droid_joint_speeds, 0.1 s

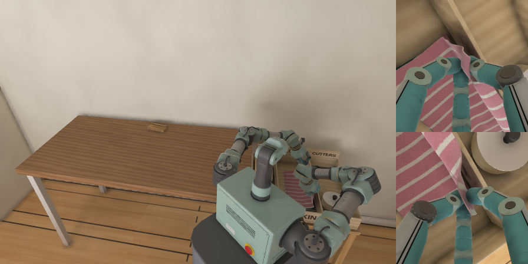R joints 103 -1 -120 99 -139 81 14, 545 50 835, 54 -4 -84, -24 -96 -11, 0, tips 0 -3 148, 10 8 148, -5 6 148. L joints 86 35 -98 67 -104 54 -28, 718 217 835, 46 -29 -84, 57 -63 53, 0, tips 0 9 148, 6 -5 148, -4 -4 147. Torso joints 285. Base. Camera -508 -388 1880, 47 68 -55, 81 -58 -2

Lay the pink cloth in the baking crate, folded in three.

[-0.02, -0.23, -0.11, -0.07, -0.08, 0.17, 0.09, 0.89, 0.000, 0.000, 0.000, 0.000, 0.000, 0.000, 0.000, 0.000, 0.000, -0.14, 0.15, 0.09, 0.09, 0.10, -0.17, -0.13, 0.90, 0.000, 0.000, 0.000, 0.000, 0.000, 0.000, 0.000, 0.000, 0.000, 0.000, 0.000, 0.000, 0.00]
